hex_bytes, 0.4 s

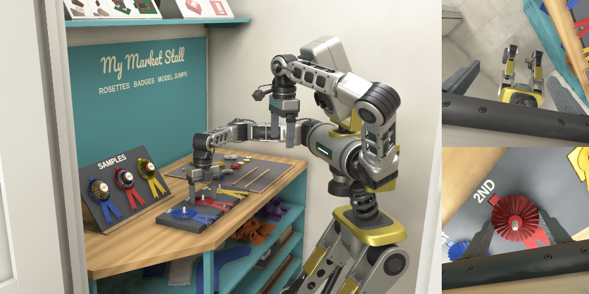R -64 633 1550, 0 100 0, 85 0 52, 74. L 177 342 1289, 0 100 0, -24 0 97, 110. Base. Camera 1533, 0 27 96, 100 0 0

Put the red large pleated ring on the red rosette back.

8007FF7F98008008002DC800800800800800800000800800800
